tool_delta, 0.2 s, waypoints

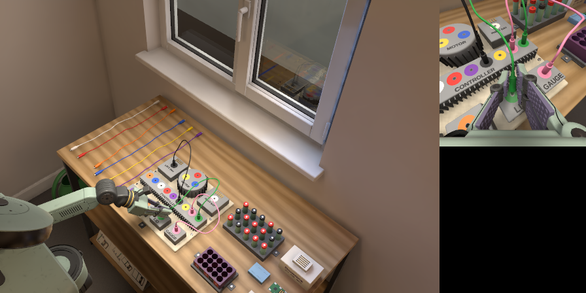R -150 1311 934, 78 61 14, 18 0 -98, 12. Base. Camera 2170, 3 71 70, 100 -4 0

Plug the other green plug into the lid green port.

R497499496500500500498 B500500500
